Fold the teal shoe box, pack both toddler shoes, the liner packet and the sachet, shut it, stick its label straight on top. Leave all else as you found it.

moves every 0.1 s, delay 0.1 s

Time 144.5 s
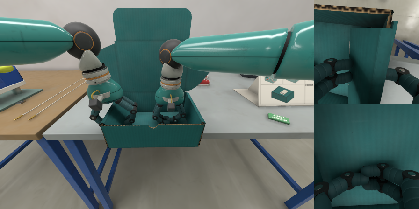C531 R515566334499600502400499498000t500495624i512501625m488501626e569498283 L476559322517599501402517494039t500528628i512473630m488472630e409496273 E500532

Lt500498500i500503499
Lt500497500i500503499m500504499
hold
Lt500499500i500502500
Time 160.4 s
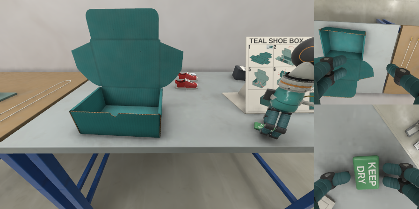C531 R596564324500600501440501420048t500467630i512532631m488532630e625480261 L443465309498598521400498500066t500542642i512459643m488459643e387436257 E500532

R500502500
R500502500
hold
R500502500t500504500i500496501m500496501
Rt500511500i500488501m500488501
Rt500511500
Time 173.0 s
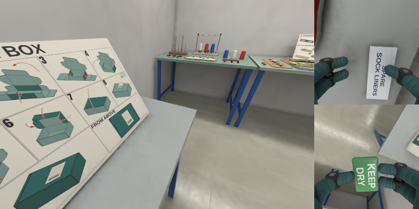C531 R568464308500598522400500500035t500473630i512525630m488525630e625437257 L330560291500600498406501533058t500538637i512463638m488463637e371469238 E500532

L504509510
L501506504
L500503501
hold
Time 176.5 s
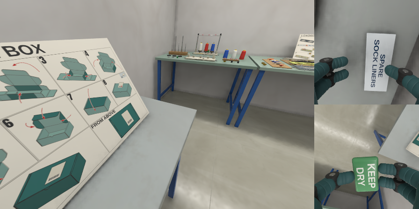C531 R568463308500598522400500500035t500473630i512525630m488525630e625437257 L329559295500600498406501534058t500538637i512463638m488463637e373473242 E500532

L498500497 B500500499
L496500493500499500500 B500500496
L495500490 B501500493
L494500487500498500500 B502499490
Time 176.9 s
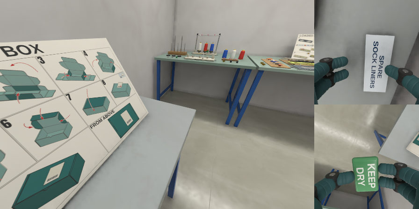C531 R568463308500598522400500500035t500473630i512525630m488525630e624437258 L328559293500600498406501533058t500538637i512463638m488463637e372472241 E500532

L492500483500497500500 B502499488
L491500481500497500500 B502499486
L490500478500497500500 B502499485
L490500477500497500500 B502499484
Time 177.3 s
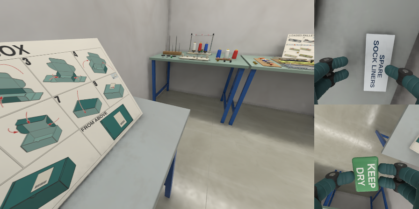C531 R568463308500598522400500500035t500473630i512525630m488525630e624437258 L325559286500600498404500529058t500538637i512463638m488463637e370470235 E500532

L490499477500497500500 B502499484
L491500478500497500500 B503499484
L491500479500497500500 B503500485
L492500481500497500500 B502500487
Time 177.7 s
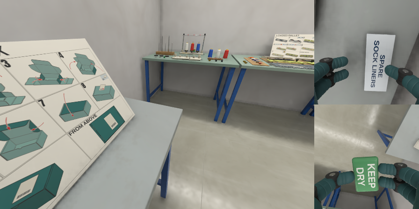C531 R568463308500598522400500500035t500473630i512525630m488525630e624437258 L320559275500600498403500525058t500538637i512463638m488463637e367467228 E500532

L494500483 B501499489
L495499486500498500500 B501499491
L497499491e499496499 B501500493
L498500495 B501500496
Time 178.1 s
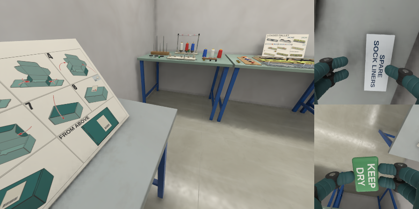C531 R568463308500598522400500500035t500473630i512525630m488525630e624437258 L318559268500600498402500521058t500538637i512463638m488463637e366465224 E500532

hold
hold
hold
hold
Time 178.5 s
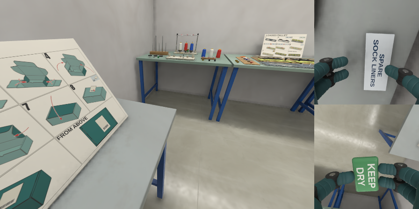C531 R568463308500598522400500500035t500473630i512525630m488525630e625437257 L317559268500600498402500521058t500538637i512463638m488463637e367464225 E500532

hold
hold
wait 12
L494501502
L488501504
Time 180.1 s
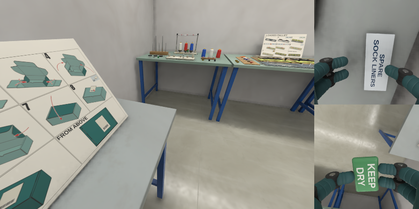C531 R568463308500598522400500500035t500473630i512525630m488525630e625437257 L317559268500600498402500521058t500538637i512463638m488463637e367464225 E500532

L487502506500499500500
L488501505
L493501502
L498500501500500500500
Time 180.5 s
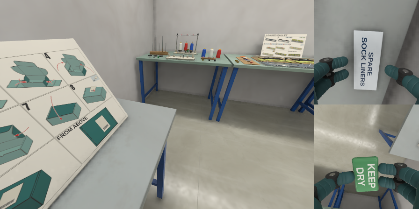C531 R568463308500598522400500500035t500473630i512525630m488525630e625437257 L312560270500600498402501521058t500538637i512463638m488463637e368472230 E500532

L500500500
hold
L499501500
L499505500
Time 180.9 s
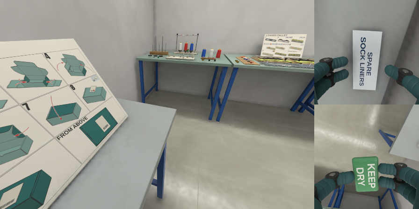C531 R568463308500598522400500500035t500473630i512525630m488525630e625437257 L312560270501600498402501521058t500538637i512463638m488463637e369473231 E500532

Ri500498500m500497499 L501510500
L501512500
L499511500
L500508500
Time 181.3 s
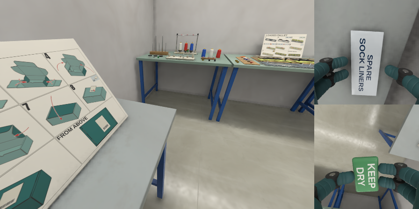C531 R568463308500598522400500500035t500473630i512525631m488525630e625437257 L312564270501600498402501521058t500538637i512463638m488463637e369476232 E500532

L500504500
L500502500
L500502500
hold
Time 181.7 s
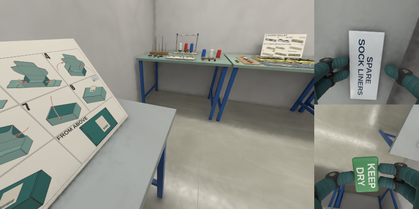C531 R568463308500598522400500500035t500473630i512525631m488525630e624437257 L312566270500600498402501520058t500538636i512463638m488463637e370479233 E500532

Lt500499497i500504494m500504494
L501502500t500496495i500502498m500502498
Lt500497499i500502500m500502500
Lt500496499i500502501m500502501
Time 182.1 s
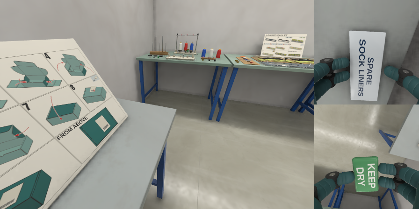C531 R568463308500598522400500500035t500473630i512525631m488525630e625437257 L312566270500600498402501521052t500535633i512466634m488466634e370479233 E500532

Lm500502500
hold
hold
Li500501499m500501499
L500501500
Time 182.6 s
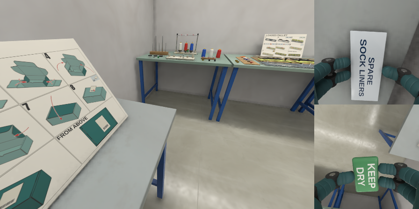C531 R568463308500598522400500500035t500473630i512525631m488525630e625437257 L312566270501600498402501521048t500533633i512467635m488467635e370480234 E500532

L500502500t500499499
L500502500i500501499m500501499
L500502500
L500502500i500501499m500501499
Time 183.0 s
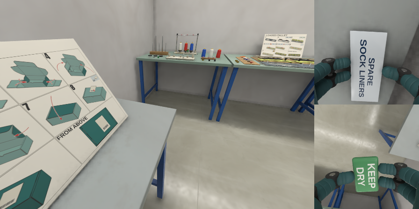C531 R568463308500598522400500500035t500473630i512525631m488525630e624437257 L312567270500600498402501520048t500532632i512468634m488468634e371480234 E500532

Lt500499499
L500502500i500501499m500501499
Lt500498499
hold
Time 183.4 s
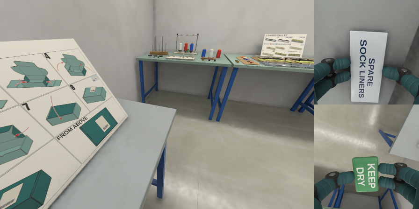C531 R568463308500598522400500500035t500473630i512525631m488525630e624437257 L312567270501600498402501520047t500532631i512468633m488468633e371481234 E500532

hold
L500502500
Lm500502499
hold
hold
Lt500498499i500502499
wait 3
L499502500
hold
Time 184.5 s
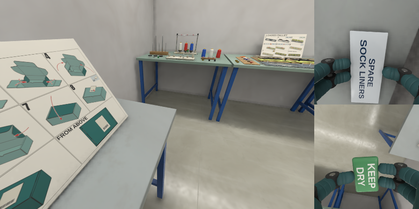C531 R568463308500598522400500500035t500473630i512525631m488525630e624437257 L312567270501600498402501520047t500532630i512469632m488469632e371481234 E500532

Li500501500
hold
hold
L500501500
hold
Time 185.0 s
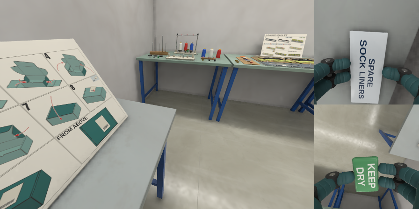C531 R568463308500598522400500500035t500473630i512525631m488525630e624437257 L312567270501600498402501520047t500532630i512468632m488468632e371482235 E500532

hold
Ri500497499
L499502500
hold
hold
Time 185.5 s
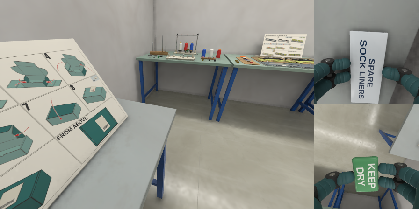C531 R568463308500598522400500500035t500473630i512525631m488525630e624437257 L312567270501600498402501520047t500532630i512468632m488468632e371482235 E500532

hold
hold
L500498499
L501494499
L501491499
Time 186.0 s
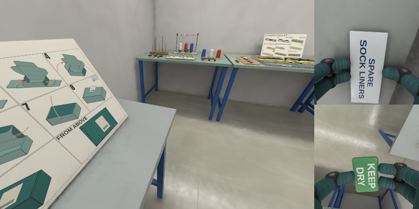C531 R568463308500598522400500500035t500473630i512525631m488525630e624437257 L312567269501600498402501521047t500532630i512468632m488468632e371481234 E500532

L502488499m500502499
L504482496
L507474492
L510469489
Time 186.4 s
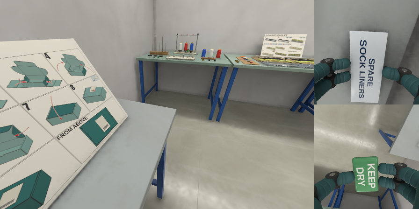C531 R568463308500598522400500500035t500473630i512525631m488525630e625437257 L313563269500600498402501521047t500532630i512468632m488468632e368472229 E500532

L512466488
L512465489
L513466491
L519468495500499499500
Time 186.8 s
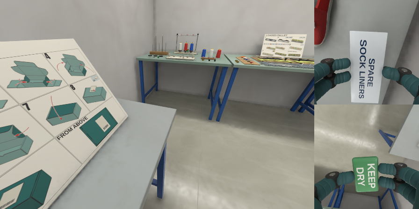C531 R568463308500598522400500500035t500473630i512525631m488525630e625437257 L318547264500600498402500520047t500532630i512468632m488468632e366454218 E500532

L527470501
L535472509501499500500
L541473514502498500500
L543474516502498499500
